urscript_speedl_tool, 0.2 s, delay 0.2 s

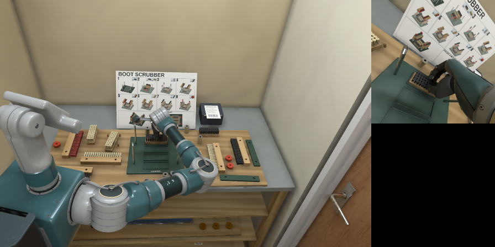R -77 920 1004, -1 100 1, -7 -1 100, 13, tips 14 32 124, 24 60 125, 6 60 125, -10 40 66, -22 39 60. Base. Camera 996, 5 64 77, 100 -7 0

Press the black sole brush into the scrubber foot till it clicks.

speedl(in_tool([0.000, 0.006, -0.050, 0.00, 0.00, 0.00]), a=5)
rq_move(217)
set_thumb([0.006, 0.002, 0.003])
set_index([-0.002, 0.006, 0.003])
set_middle([0.004, 0.006, 0.002])
set_ring([0.000, 0.000, 0.000])
set_little([0.000, 0.000, 0.000])
set_base([0.000, 0.000, 0.00])
